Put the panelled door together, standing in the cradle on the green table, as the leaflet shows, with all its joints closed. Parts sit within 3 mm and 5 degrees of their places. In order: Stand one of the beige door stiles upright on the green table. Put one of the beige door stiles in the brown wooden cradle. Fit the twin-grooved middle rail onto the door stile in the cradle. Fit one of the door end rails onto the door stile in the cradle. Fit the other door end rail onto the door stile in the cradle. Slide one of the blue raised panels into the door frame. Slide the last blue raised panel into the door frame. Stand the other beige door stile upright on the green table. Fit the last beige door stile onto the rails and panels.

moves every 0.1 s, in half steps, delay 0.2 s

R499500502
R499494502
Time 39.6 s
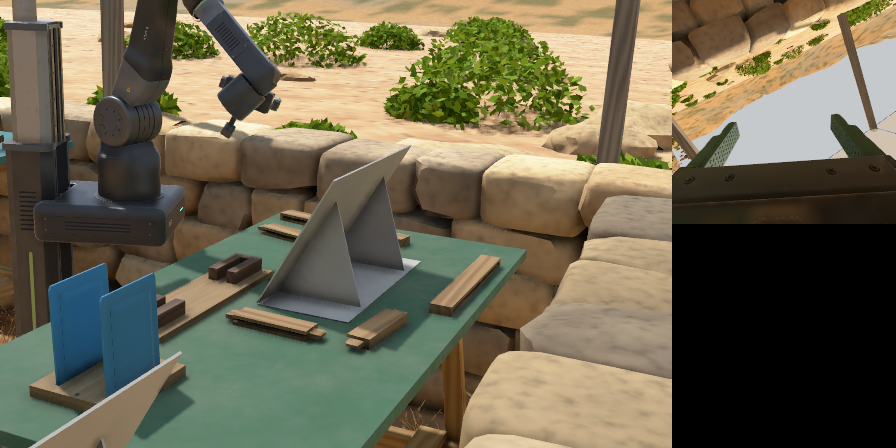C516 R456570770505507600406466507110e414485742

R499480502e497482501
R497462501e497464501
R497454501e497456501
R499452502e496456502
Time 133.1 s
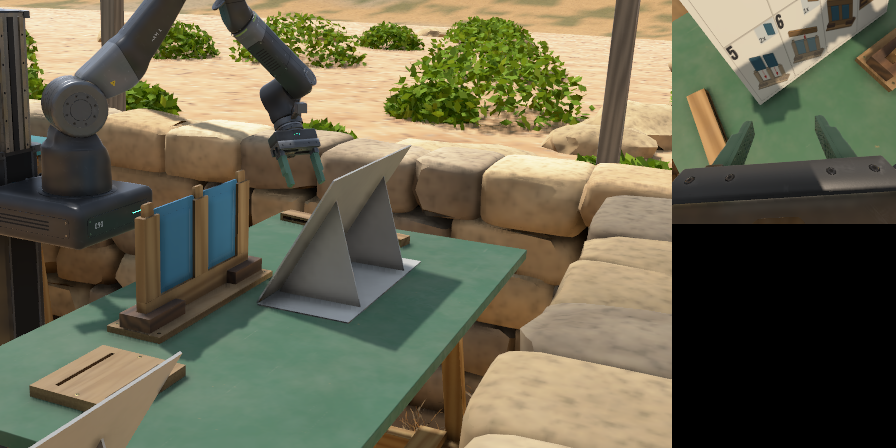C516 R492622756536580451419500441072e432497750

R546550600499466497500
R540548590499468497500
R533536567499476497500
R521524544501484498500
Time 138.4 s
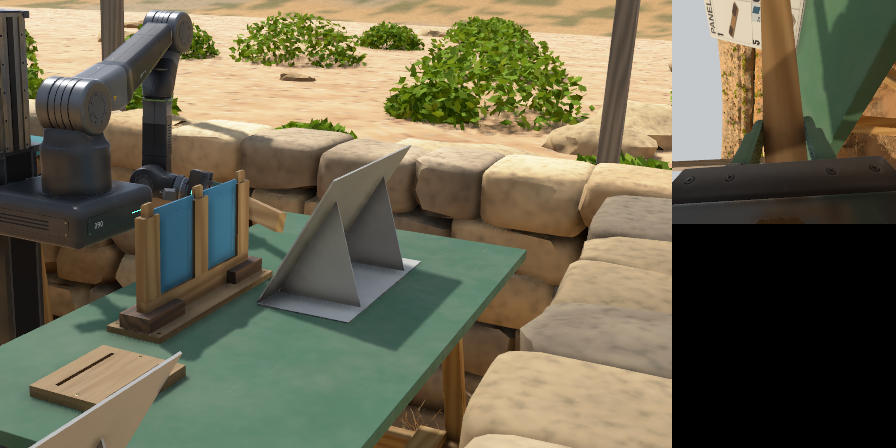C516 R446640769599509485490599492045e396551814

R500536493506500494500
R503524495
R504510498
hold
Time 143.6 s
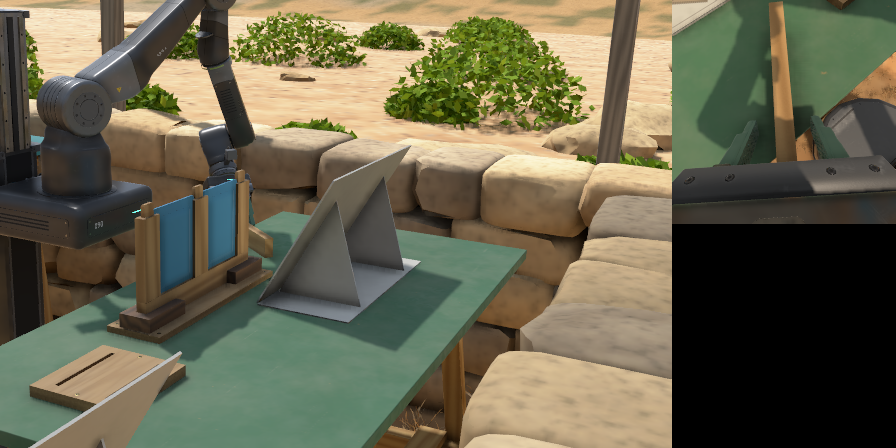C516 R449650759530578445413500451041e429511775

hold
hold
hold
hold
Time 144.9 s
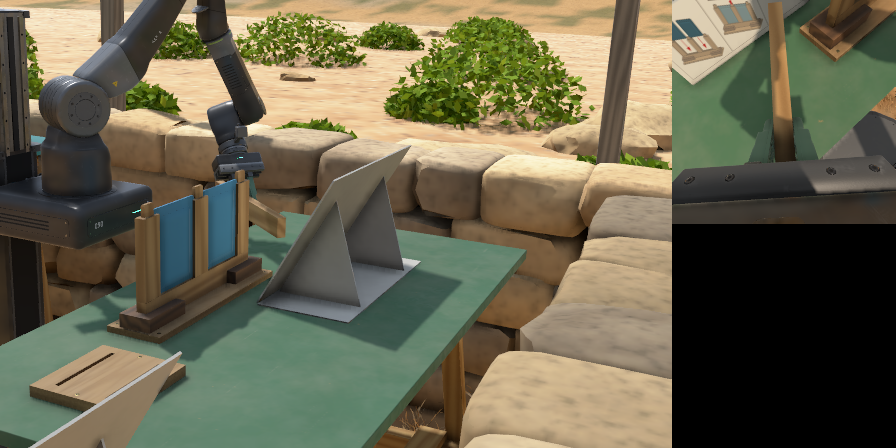C516 R458629741530578445412501453020e426492752

R527410414499514495500
R522410413499518495500
R516412408498524496500
R509416404498526496500
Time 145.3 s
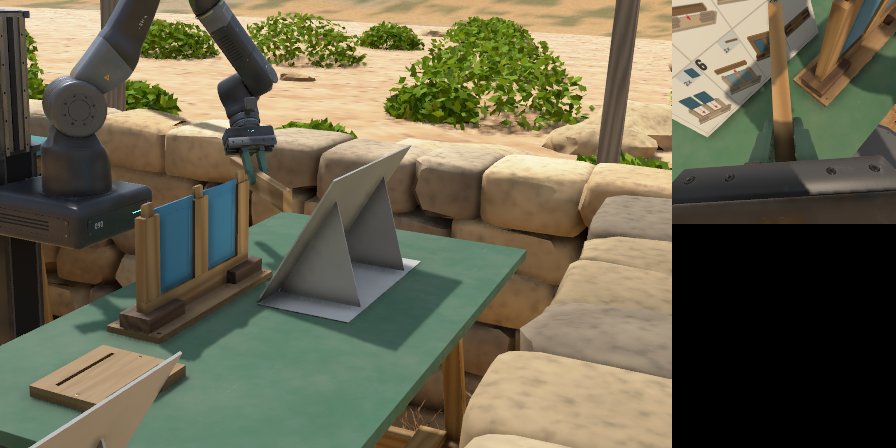C516 R464609721526577442407503463020e416479732

R499424398498530496500
R487430394499534497500
R476442389499536497500
R465454388499536497500
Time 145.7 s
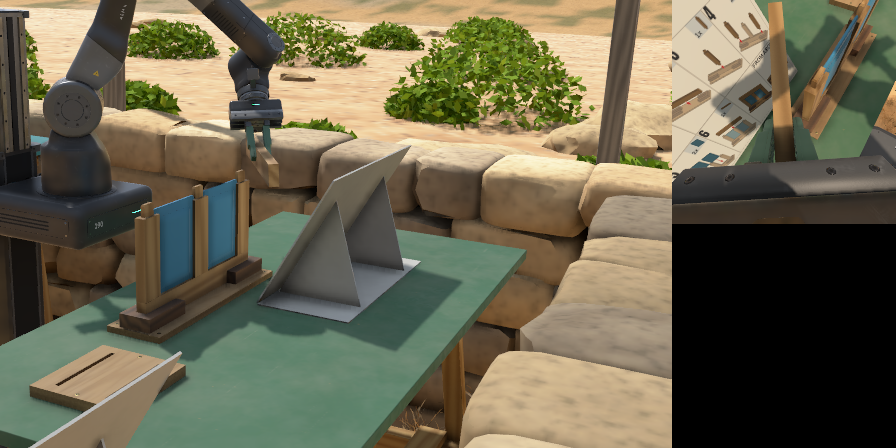C516 R465592699513576437401505486020e404472717

R455468386500538500500
R446480386501538503500
R440492387501536505500
R437502390501534505500
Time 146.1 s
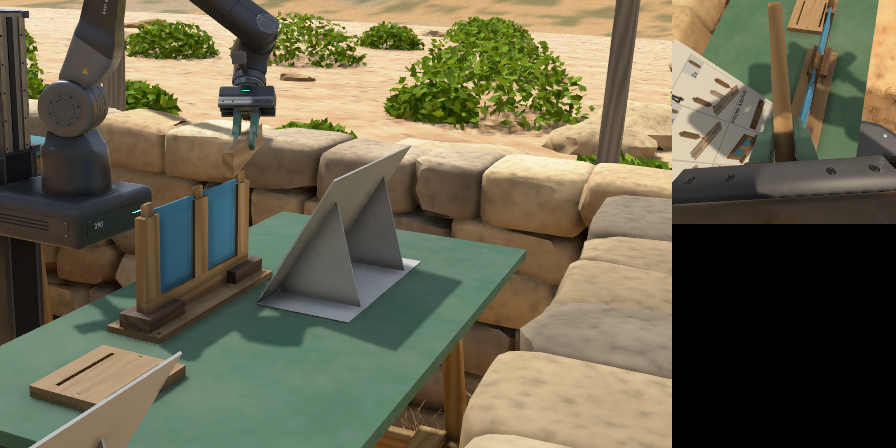C516 R455585674495577437401505514020e396469708

R437510397501532505500
R441514411501526505500
R459520442501518503500
R477526471499510502500
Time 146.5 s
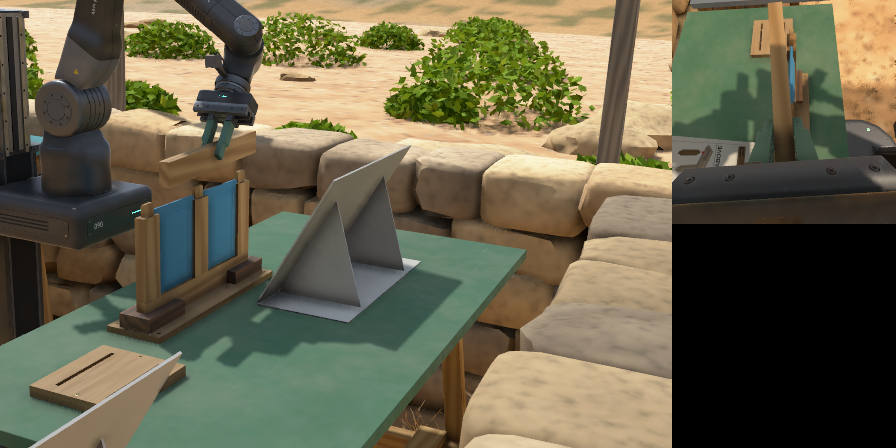C516 R442587651477578442407500537020e395470699

R492518491
hold
R499500502
hold
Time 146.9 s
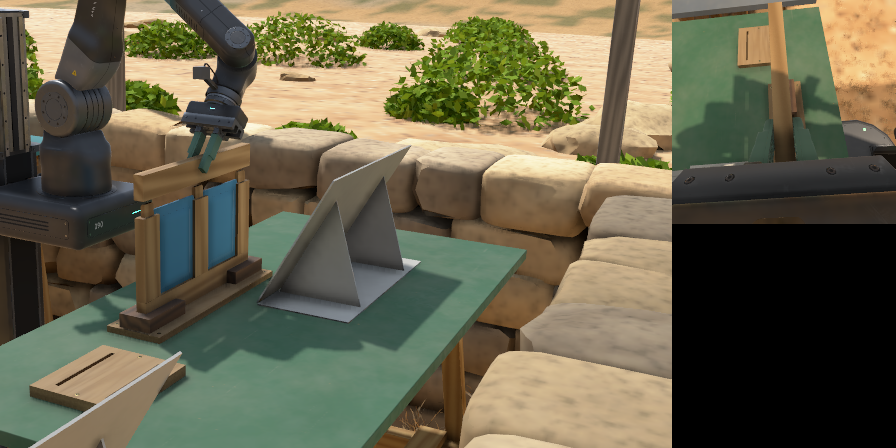C516 R439591647474578443409500541020e398471696

hold
hold
R498498503
hold
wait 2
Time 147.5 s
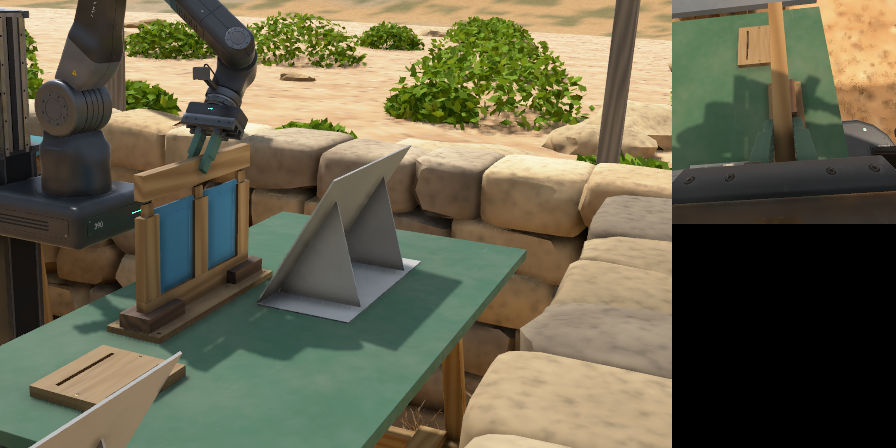C516 R439591647474578443409500541020e398471696

R497506501
R499514502
R499516502
R499514502
R499508502
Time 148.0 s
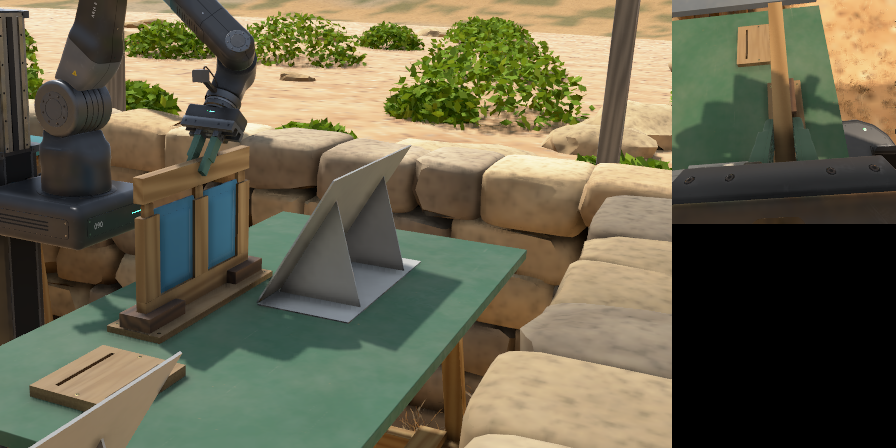C516 R439593647474577443409500541020e400472695

hold
R497498501
hold
hold
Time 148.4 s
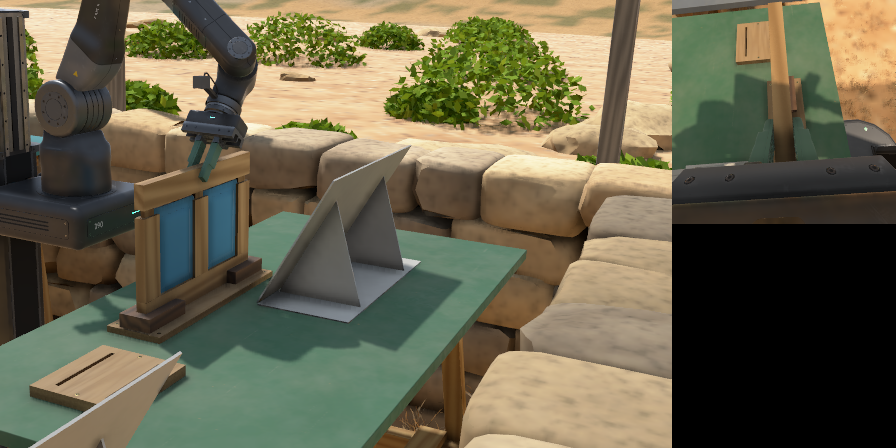C516 R439595647474578443409500541020e401473695

hold
R499506502
R499514502
R499516502
R497514501
R497508501
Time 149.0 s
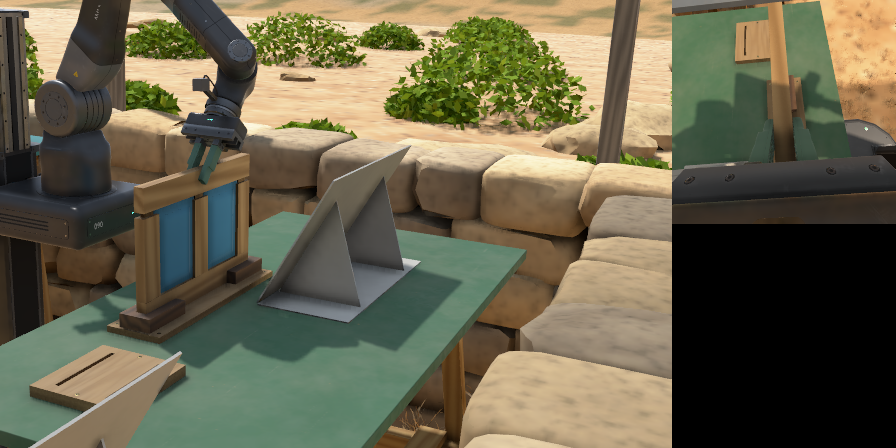C516 R439597647474577442409500541020e404474694

hold
hold
R497504501500500500540
R497504501500500500540
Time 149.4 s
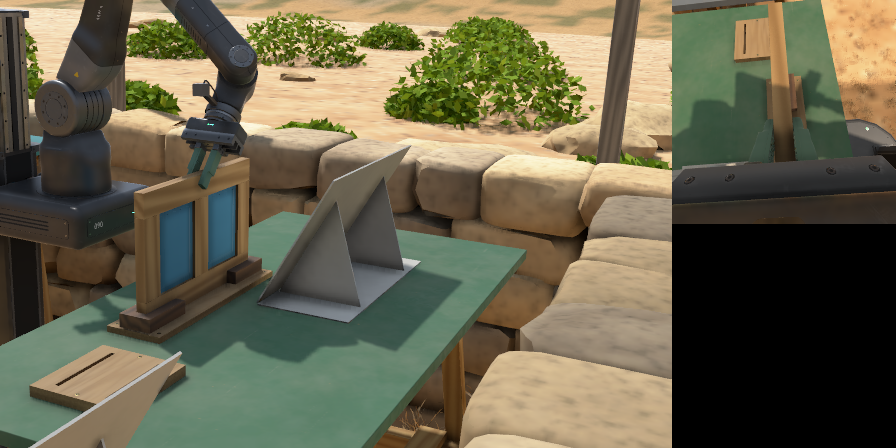C516 R439598647474577442409500541020e404474693

R497504501500500500540
R500502500500500500540
R499498502500500500521
hold
R497496501
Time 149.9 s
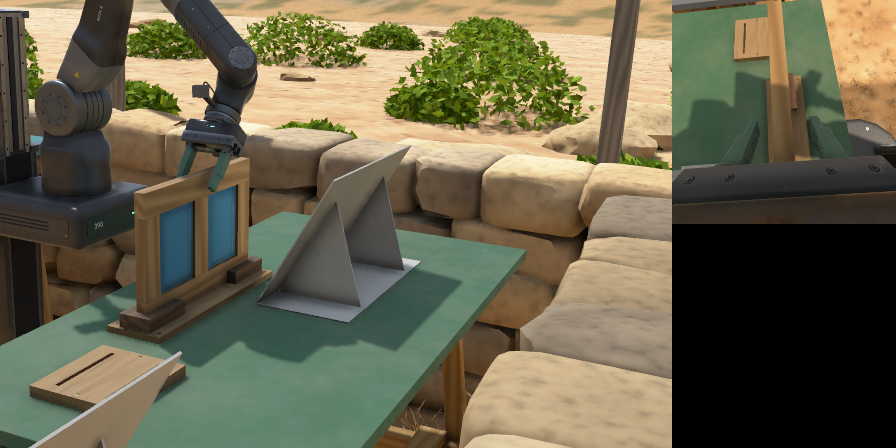C516 R439599647474577442409500541070e405474693

R499478502
R501458505
R502434508
R503416511
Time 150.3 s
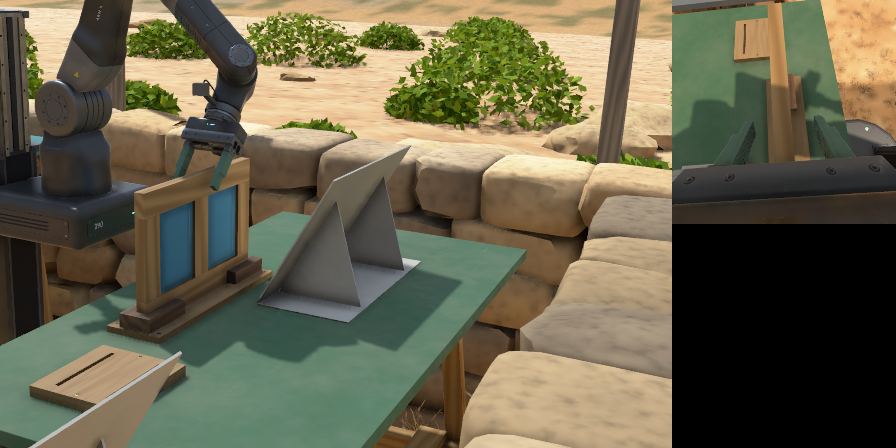C516 R439596648474578442409500541070e401472695

R504408516
R506410517
R505428515
R506454510
